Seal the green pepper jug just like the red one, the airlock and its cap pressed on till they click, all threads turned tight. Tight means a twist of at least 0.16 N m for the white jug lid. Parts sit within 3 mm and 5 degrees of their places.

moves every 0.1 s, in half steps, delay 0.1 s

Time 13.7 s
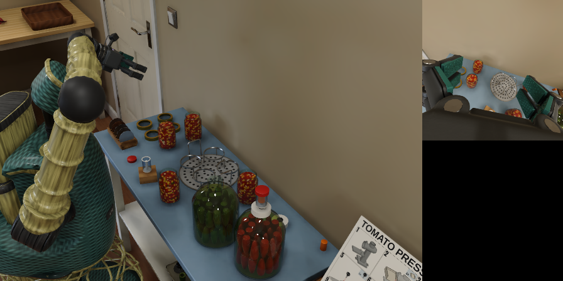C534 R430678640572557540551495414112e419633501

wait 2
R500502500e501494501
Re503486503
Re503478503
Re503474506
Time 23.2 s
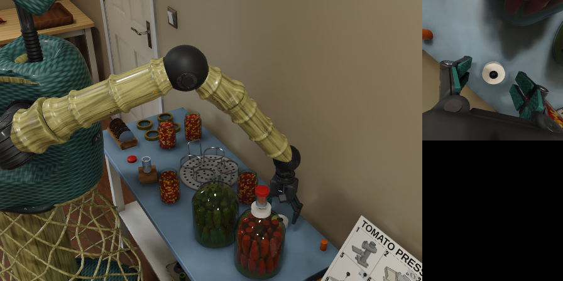C534 R557769543500600500411500546088e483621516

R499524518
R499536518
R500540511
R500536503
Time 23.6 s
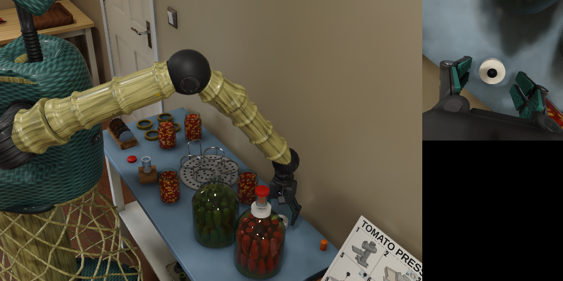C534 R557776547500600500411500547088e485626519

R500526500
R500518500
R500510500
hold
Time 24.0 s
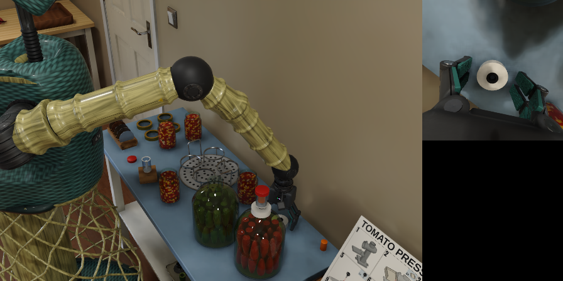C534 R557780547500600500411500546088e486630520

hold
R500498500500500500460
R500498500500500500460
R500500500500500500460
R499500501500500500460
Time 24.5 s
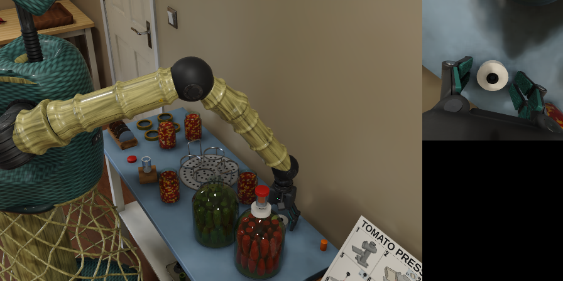C534 R557780547500600500411500546065e486630519

R497500500500500500460
R500500500500500500490
R500500500500500500490
R500500500500500500490
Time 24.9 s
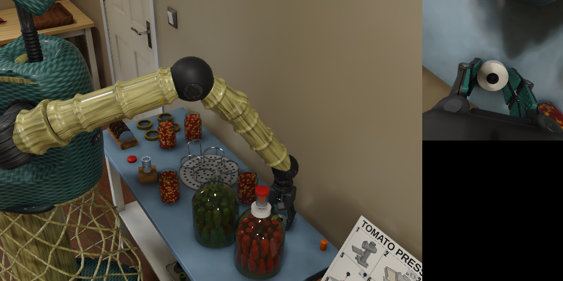C534 R557780547500600500411500547056e486630519

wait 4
R497482500
R496462499500496500500
R486436498500482500500
R474420495500466500500
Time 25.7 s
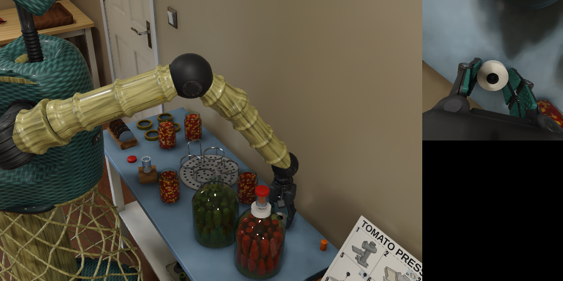C534 R556775546500600500410500544056e484623518

R469414493500450500500
R467420494501438501500
R469426493500432503500
R469430493500432503500
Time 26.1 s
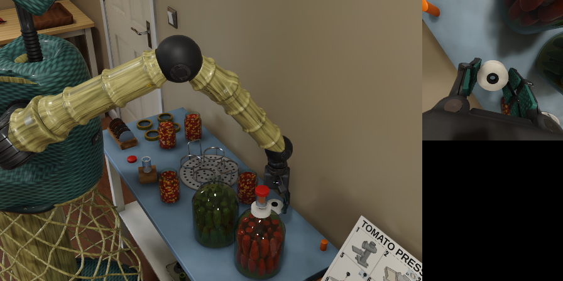C534 R550757545501600500400501505056e477608508

R470434494501432501500
R472436495500432500500
R472440495500432500500
R470442494500432503500
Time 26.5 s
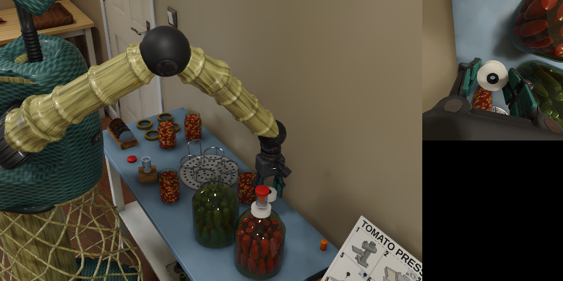C534 R543742544501600500411501454056e471599495

R467446494500432503500
R467446494500432500500
R466448493500432500500
R463450493500432503500
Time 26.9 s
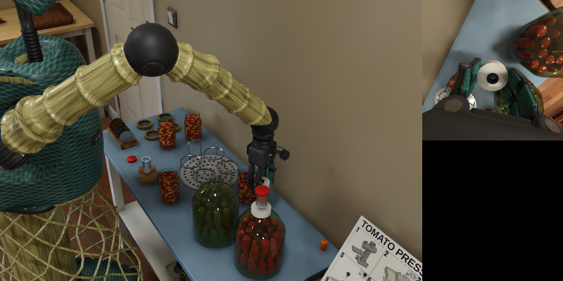C534 R536730542501600500446501416056e464594482

R459452491500432503500
R454456490500434500500
R446460490500434500500
R440464491499432501500
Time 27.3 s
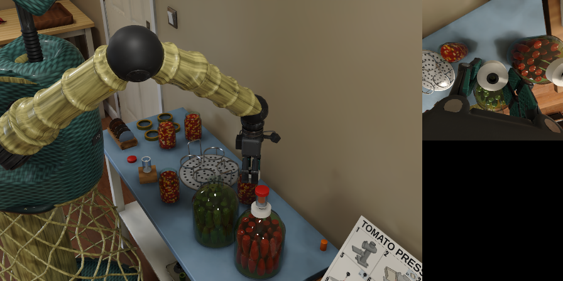C534 R526720540501600500495500400056e457591469

R435474488500432503500
R429484485500434503500
R424490484500436503500
R425494487499442501500
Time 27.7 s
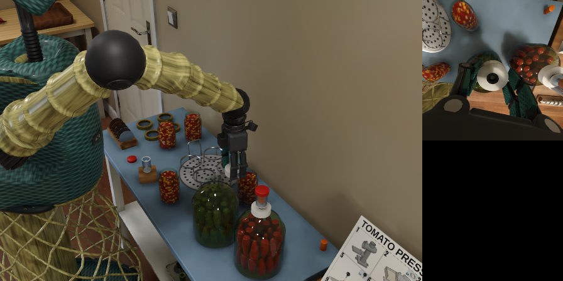C534 R511715537501600500545500411056e450590457

R443504491500458500500
R463512496501474501500
R483512498500486503500e501514484
hold
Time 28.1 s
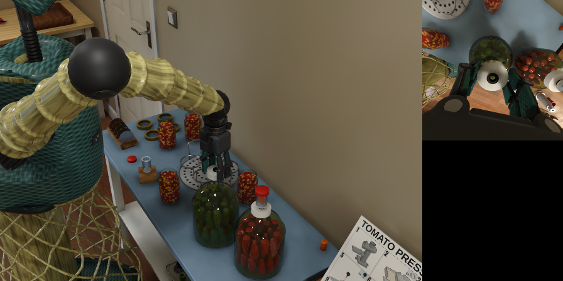C534 R500716535500600500568500427055e447591451

hold
hold
R502500504
R500502506
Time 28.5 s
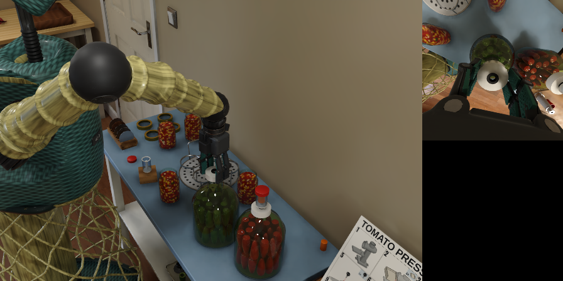C534 R500716535500600500569500428055e447592451

R500510508
R500518508
R500524506
R500526500
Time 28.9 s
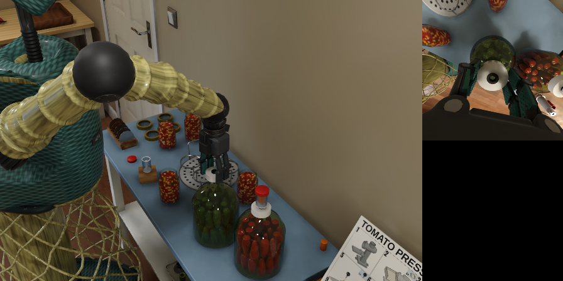C534 R500719536500600500569500428055e450593453

R500522500
R499514501
R499512501
R499512501
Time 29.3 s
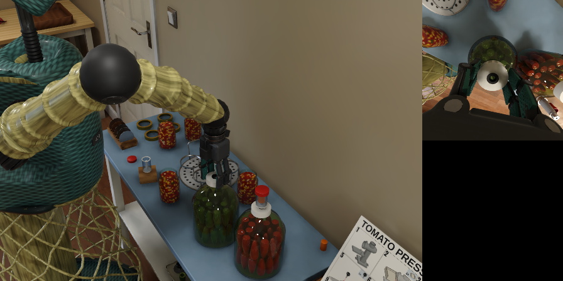C534 R501723536500600500569500428056e451594454

R497512500
R497514500
hold
hold
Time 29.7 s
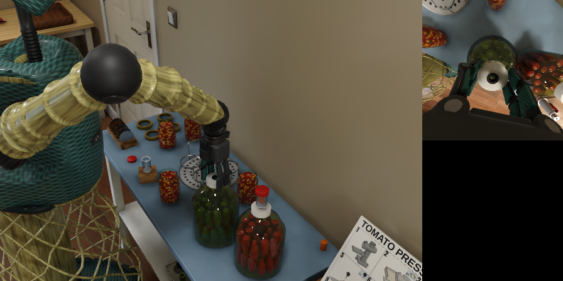C534 R501724536501600500569500428056e452594454

R497510500
R497504500
R497492500
R497482500
R497474500
R497470500
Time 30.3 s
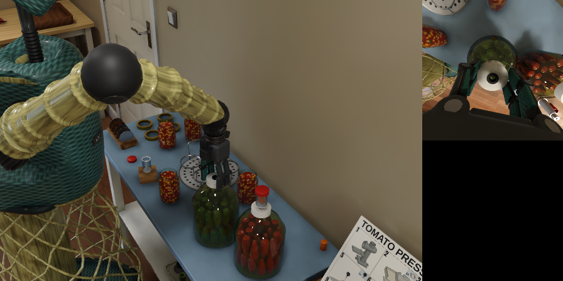C534 R501724536500600500569500428055e451594454

hold
R499494501
hold
hold
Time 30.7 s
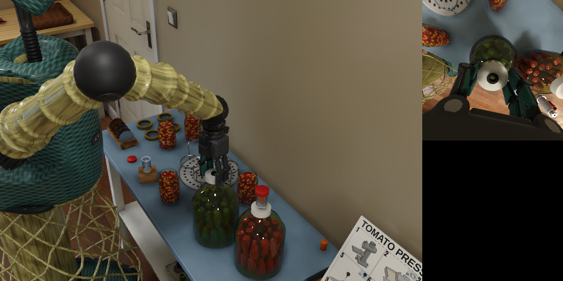C534 R500720536500600500569500428056e449592453

hold
hold
R499500501
hold
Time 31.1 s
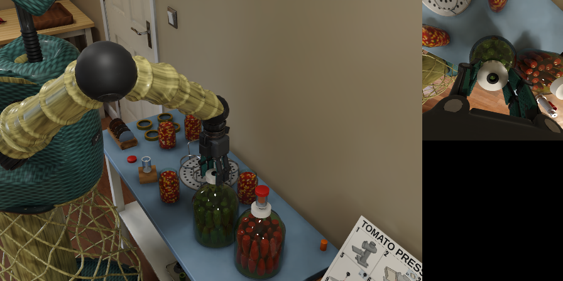C534 R500720536500600500569500428056e449592453

hold
R500498500
R503498500
R503504500
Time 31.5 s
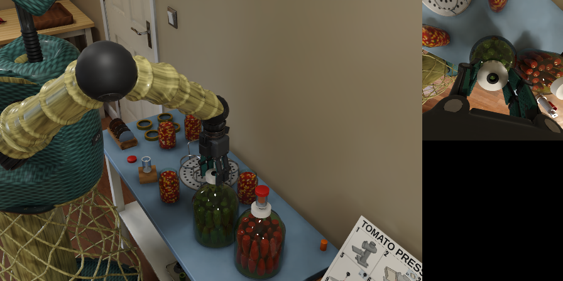C534 R500720536500600500569500428056e449592453

R500512500
R500512500
R500510500
R500512500
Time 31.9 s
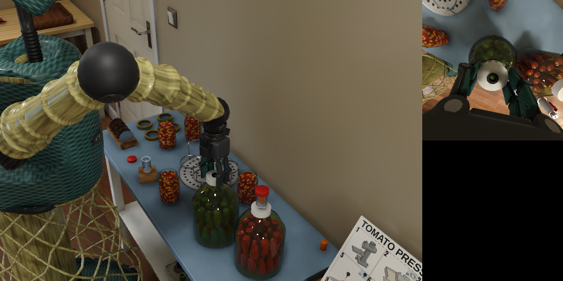C534 R501722536500600500569500428056e451593454

R499514501
R500512500e507508498
R500508500e506508497
R499508501
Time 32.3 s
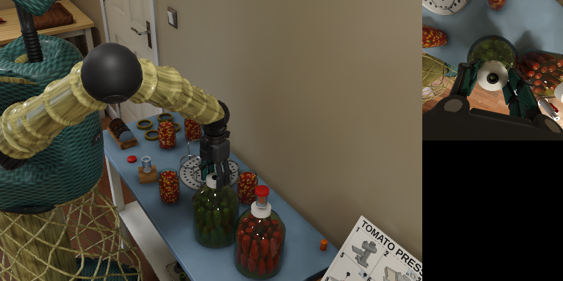C534 R501724536500600500569500428056e452594454

hold
hold
R499508501500516500500
R499508501500536500500
